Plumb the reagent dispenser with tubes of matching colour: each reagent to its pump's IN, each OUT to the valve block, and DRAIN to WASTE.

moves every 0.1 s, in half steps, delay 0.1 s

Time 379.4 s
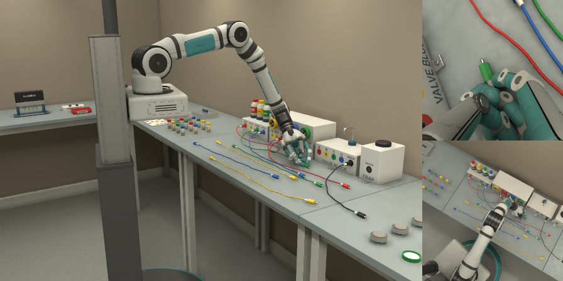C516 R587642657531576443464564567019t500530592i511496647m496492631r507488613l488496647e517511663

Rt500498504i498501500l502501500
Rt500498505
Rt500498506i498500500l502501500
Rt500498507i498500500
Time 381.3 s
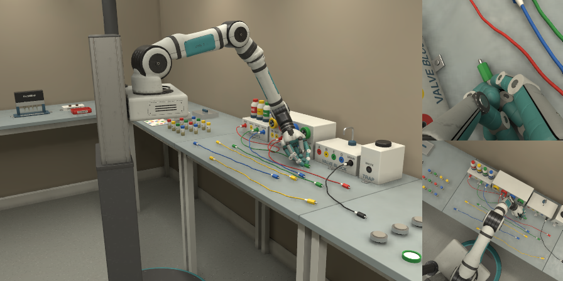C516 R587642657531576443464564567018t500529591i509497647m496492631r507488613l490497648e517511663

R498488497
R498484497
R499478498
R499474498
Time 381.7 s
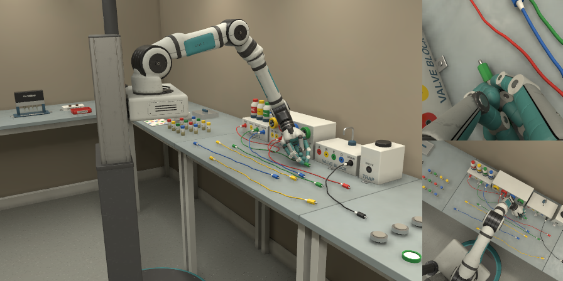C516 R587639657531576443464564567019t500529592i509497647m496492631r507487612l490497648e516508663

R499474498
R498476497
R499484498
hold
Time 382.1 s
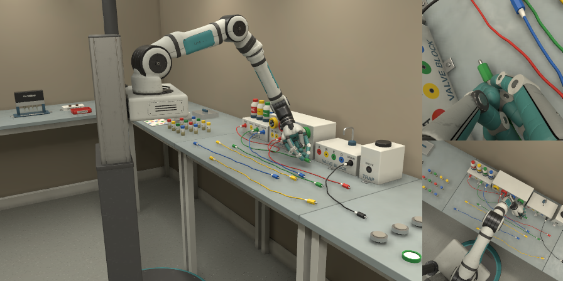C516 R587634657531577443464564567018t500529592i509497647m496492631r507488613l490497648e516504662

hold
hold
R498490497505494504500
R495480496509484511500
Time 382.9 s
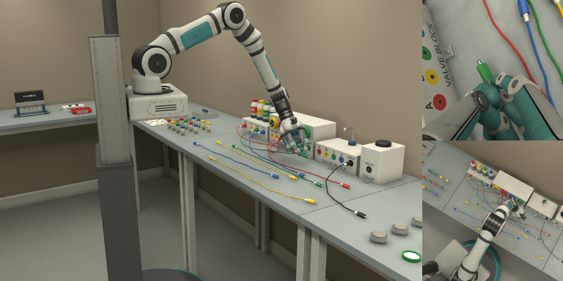C516 R583630658530587462438548561019t500529593i508497647m496492631r507487612l490497648e512491656

R453490507521448520500i498500499
R453492511522448517500
R461494516522446510500t500498503i499500500
R470496520523446503500t500498502r503499496
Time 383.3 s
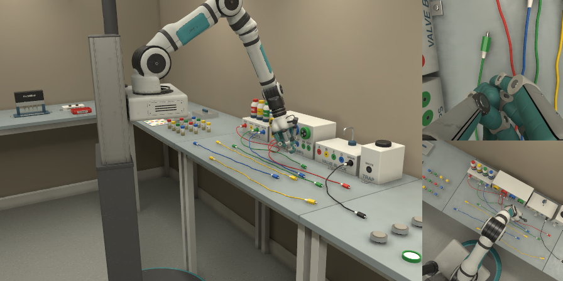C516 R573628663530595491411531534019t500530593i507498646m497492631r507488613l491498647e509481649

R480498526521450499500i501500501
R490498529519454496500t500498504i501500500
R500498535519454489500t500498505
R506500538520452483500t500498506
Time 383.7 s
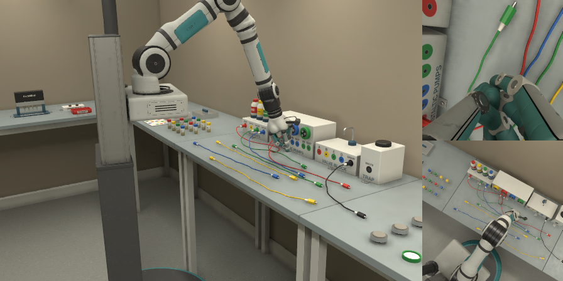C516 R572628670533594512406532509018t500529592i508497647m497492631r507488612l491498647e508478645

R514506538521452481500t500499506
R523510535520452474500t500499506
R530512527516458472500t500499506
R532510518514466473500t500499506
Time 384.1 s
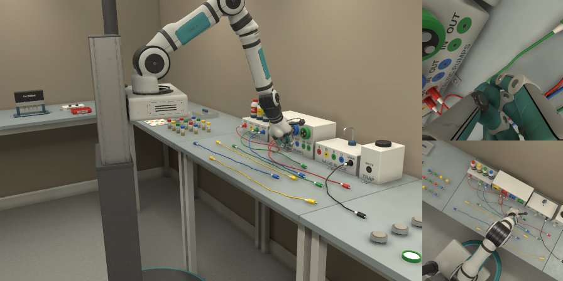C516 R577630678540584536414548483019t500530593i508497646m497492631r507488613l491498647e513483643

R526510512512476477500t500498503l502500499
R518508508508484482500t500498502
R508504502505490488500
Rt500498504
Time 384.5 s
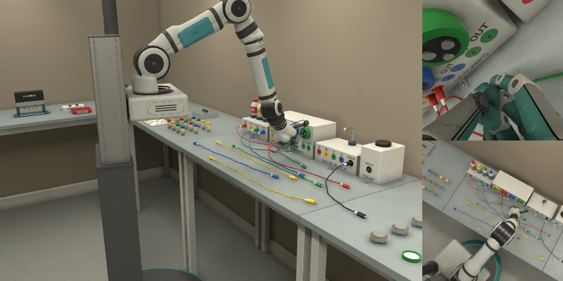C516 R581632681545576547424560475018t500529592i508497646m497492631r507488613l491498647e517489641

R499498498t500498505
Rt500498506
Rt500499506
Rt500499506
Rt500499507m491491484r505495483
R495496496497506507500
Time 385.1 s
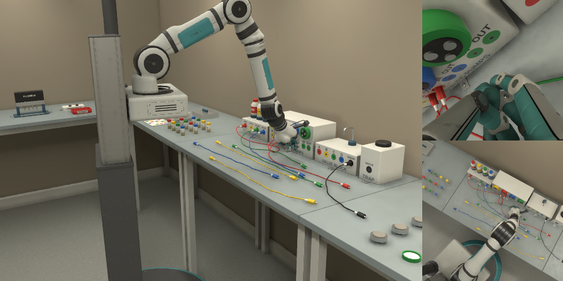C516 R581632681545576547424561475019t500529593i508497646m496492630r507488612l491498647e517489641

R490494494495514515500m491491484
R482490492492526521500m491492484r506495482
R478488487489536528500
R479486484485544530500
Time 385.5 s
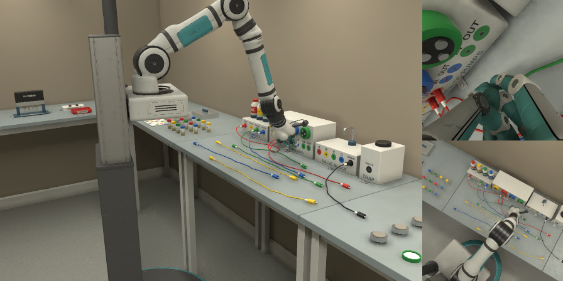C516 R578630679539586532411545490021t500530593i508497647m496490628r507488610l492498647e514484643

R489486481482550525500m491492484
R496490481482552520500
R501494478481552516500
R509494476481554511500r505496483
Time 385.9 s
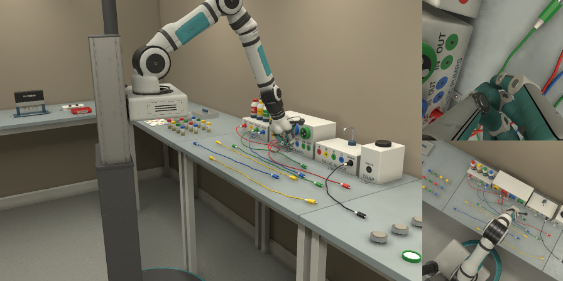C516 R577629674534594507407532519021t500530592i508497647m496490627r507487610l493498647e510481648

R515494475480556505500
R514498477480558502500
R513504478480558498500
R512508481477556493500
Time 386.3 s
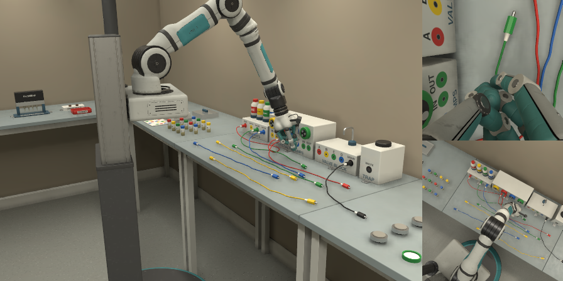C516 R580629669531594483420535548021t500531592i508497647m496490627r507488610l493498647e510485654

R512512481477556488500
R511516484477554486500
R510520485478552483500
R506520487480544482500m491493484
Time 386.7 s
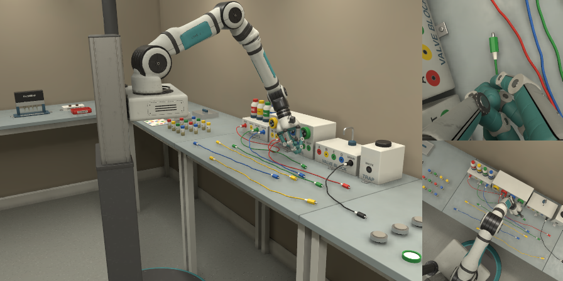C516 R583632665527586456447552568021t500531592i508497647m496490627r507488609l493498647e513497661

R505518488483536482500
R504514491486526485500
R501510495491518489500
R500504496496510493500m491492484
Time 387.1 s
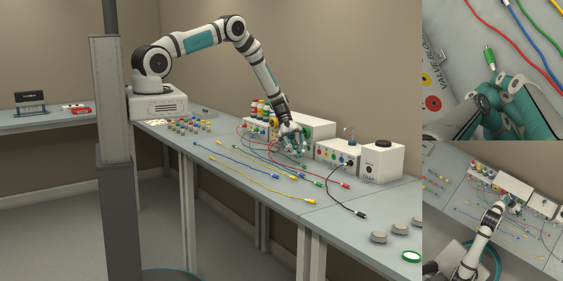C516 R583635663525577442468563571021t500531591i508497647m496490627r507488609l493498647e514507665

hold
hold
Ri506498500l494498500
Ri507498500l492497500
Ri507498500
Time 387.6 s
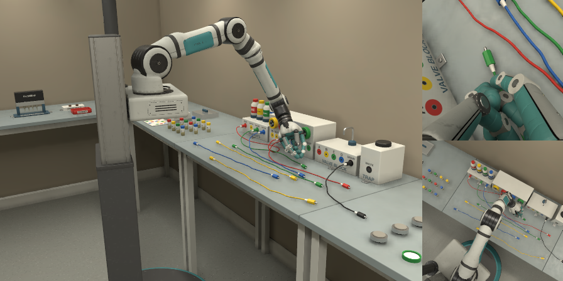C516 R584636663525577441470564571021t500531592i511496646m496490627r507488609l490497646e514507665

hold
hold
hold
hold
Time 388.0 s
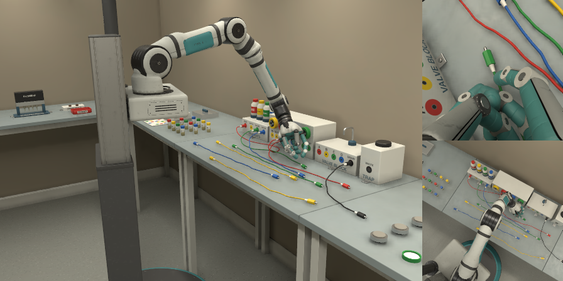C516 R584636663525577441470564571021t500531591i515495646m496490627r507488609l485495647e514507665

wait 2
R503504489500504500500t500497506m495498495r503498495
R506512478500506500500t500497507
R507520473500508500500t500497508m495498495
R507522473502510499500t500498508m495498495r503499495
R504522479
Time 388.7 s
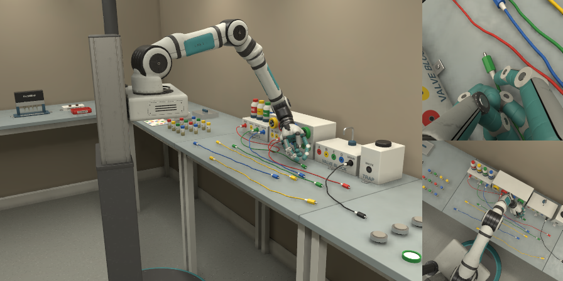C516 R585639659522577440473564572020t500530592i515495646m496491628r507488611l485495647e517511663

R503516489t500497506m495498495
R500508496t500497504m496497495r503498495
hold
Rt500497506
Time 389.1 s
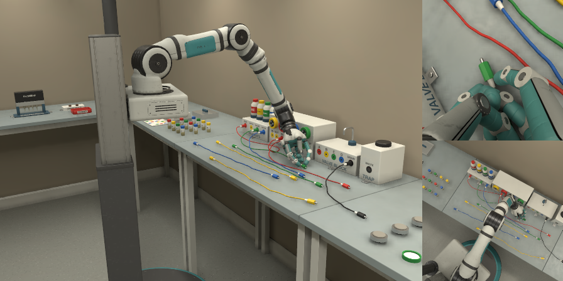C516 R585642657521577440475564573019t500530591i515495646m497492629r507488611l485495647e518513663

Rt500498507
Ri497501500l503501500
Rt500498508
Rt500498508
Ri497501500l503501500
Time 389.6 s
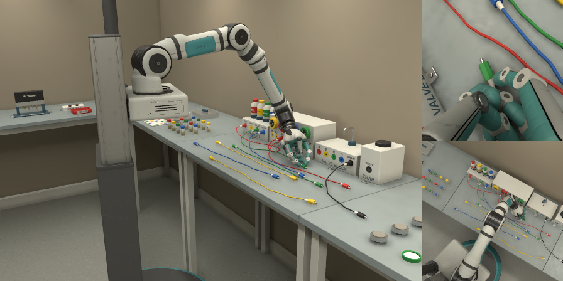C516 R585642657521577440475564573019t500530593i513496647m497491629r507488611l487495647e518513663

Ri497501500
Rt500497505l503501500
Rt500497505i497501500m496497495
Ri497501500l503501500
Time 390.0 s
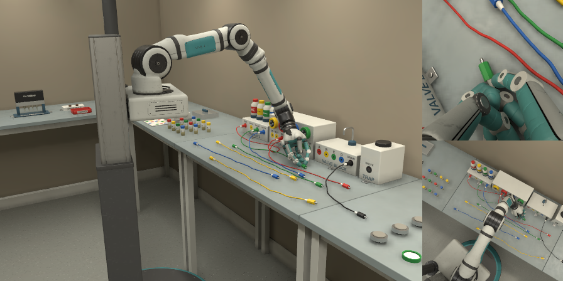C516 R585642657521577440475564573019t500530591i510497647m497492629r507488611l490496647e518513663

hold
Ri497501500l503501500
Rt500498507
Ri496501499l503502499
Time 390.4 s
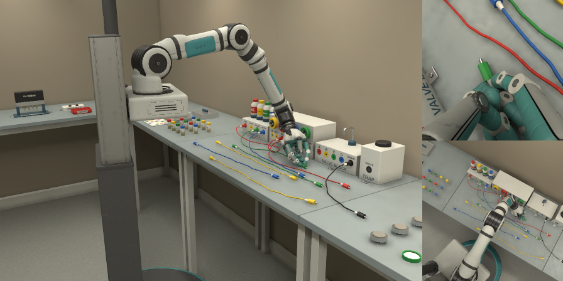C516 R585642657521577440475564573019t500530592i509497648m497491629r507488611l491497648e518513663

Rt500499508i495501497l504502498
Rl505502497
Ri496500498
R499498498t500497505i496500498
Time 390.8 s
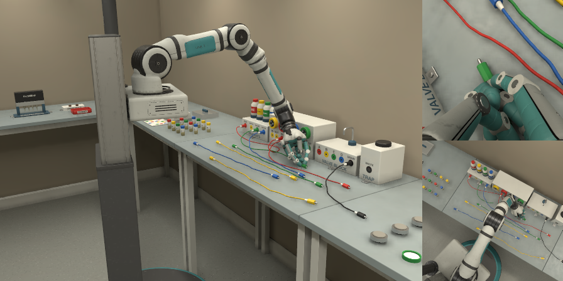C516 R585642657521577440475564573019t500531593i509497648m497492630r507488612l491497648e518513663

R499496498t500497504l506501497
R498492497i495500497
R498488497
R499484498
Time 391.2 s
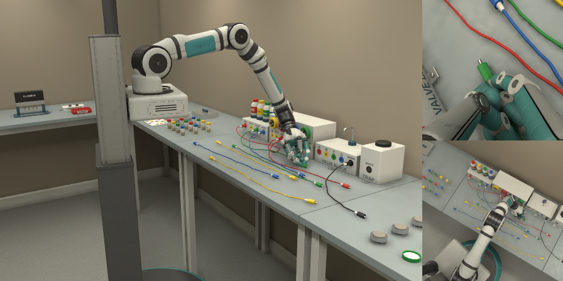C516 R585641657521577440475564573019t500530592i509497648m497492630r507488611l491498647e518512663

R499478498
R499474498
R499472498
R499476498
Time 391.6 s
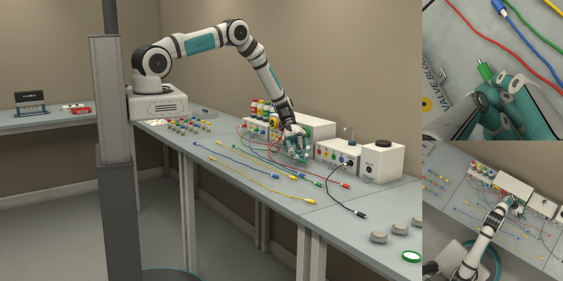C516 R585636657521577440475564573019t500529592i510497648m497491629r507488611l491498647e517508662

R499484498
hold
hold
hold
R496492498498496501500
